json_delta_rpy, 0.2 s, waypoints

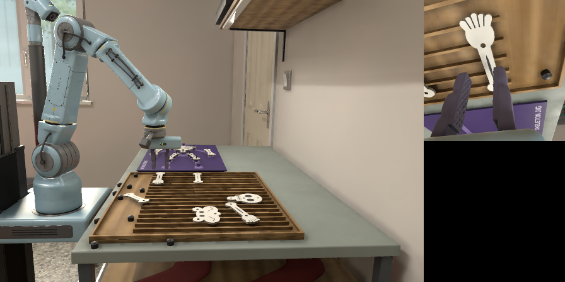R 400 -118 923, 0 0 -100, -100 -1 0, 27. Base. Camera 495 -1087 1173, 8 98 -18, 100 -7 2

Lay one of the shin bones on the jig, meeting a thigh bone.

{"arm": {"position": {"x": -1.0, "y": 8.9, "z": -19.0}, "rotation": {"roll": 0.0, "pitch": 0.0, "yaw": -0.1}}}
